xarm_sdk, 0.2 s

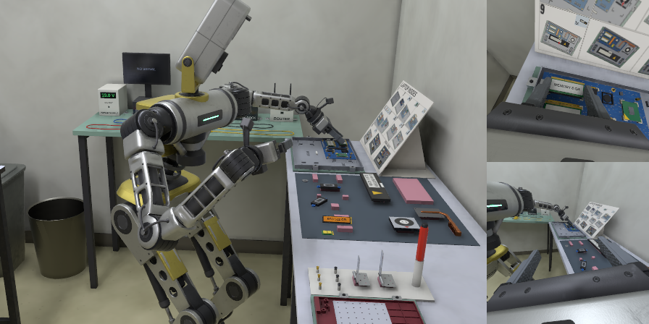R 367 -81 1009, -22 97 -8, 90 23 36, 110. L 235 685 840, 66 41 -63, 53 -85 0, 62. Base. Camera 1055 -1197 1415, -54 78 -32, 82 57 2
right.set_servo_cartesian([367.0, -80.6, 1009.3, 103.0, -68.3, -179.4])
right.set_gripper_position(850)
left.set_servo_cartesian([234.6, 684.7, 840.1, 179.6, -50.9, 32.2])
left.set_gripper_position(483)
base.move(0.0, 0.0, 0.0)

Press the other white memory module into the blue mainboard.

left.set_servo_cartesian([234.0, 685.1, 840.1, 179.6, -50.9, 32.3])
left.set_gripper_position(453)
base.move(-0.1, -0.2, 0.0)
